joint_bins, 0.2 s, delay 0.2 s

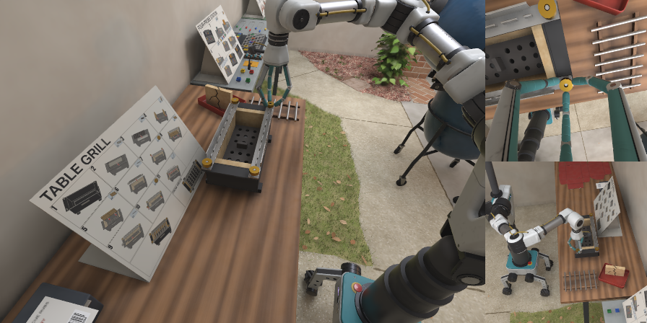R joints 123 54 -110 100 106 -90 168, 600 -328 1002, -1 0 -100, -57 -82 0, 27, tips 0 -21 199, 17 10 199, -17 9 199. Torso joints 293. Base. Camera 447 443 1462, 22 -68 -70, -94 -34 3

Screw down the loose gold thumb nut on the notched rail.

124 130 134 130 126 126 39 51 128 128 128 129 129 128 126 129 128 128 128 128 128
